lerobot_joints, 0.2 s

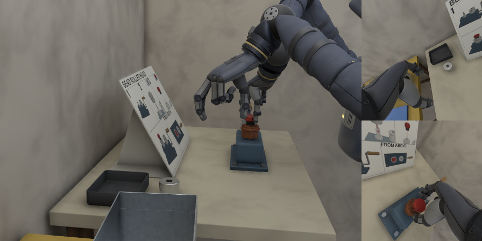R joints 146 -4 -121 107 124 -86 149, 400 -19 949, 1 1 -100, 40 -92 0, 48, tips 15 16 125, 24 78 125, 6 78 126, -10 40 66, -21 39 60. L joints 102 70 -67 118 77 -99 57, 478 331 1025, 0 0 -100, -97 -25 0, 75, tips 15 -2 124, 24 -91 126, 6 -92 125, -10 -40 66, -22 -39 60. Torso joints 538. Camera 465 1237 1215, 11 -97 -22, -99 -12 2
{"right_j1.pos": 145.8, "right_j2.pos": -3.9, "right_j3.pos": -121.0, "right_j4.pos": 106.8, "right_j5.pos": 124.3, "right_j6.pos": -86.2, "right_j7.pos": 149.1, "right_grip.pos": 50, "right_thumb_x.pos": 15.1, "right_thumb_y.pos": 15.5, "right_thumb_z.pos": 124.6, "right_index_x.pos": 24.2, "right_index_y.pos": 78.3, "right_index_z.pos": 125.4, "right_middle_x.pos": 6.4, "right_middle_y.pos": 78.1, "right_middle_z.pos": 125.6, "right_ring_x.pos": -9.6, "right_ring_y.pos": 40.0, "right_ring_z.pos": 65.9, "right_little_x.pos": -20.9, "right_little_y.pos": 38.8, "right_little_z.pos": 59.6, "left_j1.pos": 101.6, "left_j2.pos": 69.8, "left_j3.pos": -67.3, "left_j4.pos": 117.7, "left_j5.pos": 76.5, "left_j6.pos": -99.4, "left_j7.pos": 56.9, "left_grip.pos": 78, "left_thumb_x.pos": 15.3, "left_thumb_y.pos": -1.9, "left_thumb_z.pos": 124.3, "left_index_x.pos": 23.8, "left_index_y.pos": -91.2, "left_index_z.pos": 125.5, "left_middle_x.pos": 5.8, "left_middle_y.pos": -91.8, "left_middle_z.pos": 125.3, "left_ring_x.pos": -10.1, "left_ring_y.pos": -40.0, "left_ring_z.pos": 66.5, "left_little_x.pos": -21.6, "left_little_y.pos": -38.9, "left_little_z.pos": 60.0, "t1.pos": 538.3}

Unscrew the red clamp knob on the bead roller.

{"right_j1.pos": 136.5, "right_j2.pos": -3.6, "right_j3.pos": -118.8, "right_j4.pos": 96.9, "right_j5.pos": 131.3, "right_j6.pos": -98.9, "right_j7.pos": 168.3, "right_grip.pos": 49, "right_thumb_x.pos": 15.0, "right_thumb_y.pos": 15.5, "right_thumb_z.pos": 124.6, "right_index_x.pos": 24.1, "right_index_y.pos": 79.0, "right_index_z.pos": 125.4, "right_middle_x.pos": 6.4, "right_middle_y.pos": 78.5, "right_middle_z.pos": 125.6, "right_ring_x.pos": -9.6, "right_ring_y.pos": 40.1, "right_ring_z.pos": 65.7, "right_little_x.pos": -20.6, "right_little_y.pos": 38.8, "right_little_z.pos": 59.5, "left_j1.pos": 101.6, "left_j2.pos": 69.9, "left_j3.pos": -67.3, "left_j4.pos": 117.7, "left_j5.pos": 76.6, "left_j6.pos": -99.4, "left_j7.pos": 56.9, "left_grip.pos": 78, "left_thumb_x.pos": 15.4, "left_thumb_y.pos": -1.8, "left_thumb_z.pos": 124.3, "left_index_x.pos": 23.8, "left_index_y.pos": -91.7, "left_index_z.pos": 125.5, "left_middle_x.pos": 5.9, "left_middle_y.pos": -91.3, "left_middle_z.pos": 125.3, "left_ring_x.pos": -10.1, "left_ring_y.pos": -40.1, "left_ring_z.pos": 66.8, "left_little_x.pos": -21.3, "left_little_y.pos": -38.9, "left_little_z.pos": 60.2, "t1.pos": 538.2}
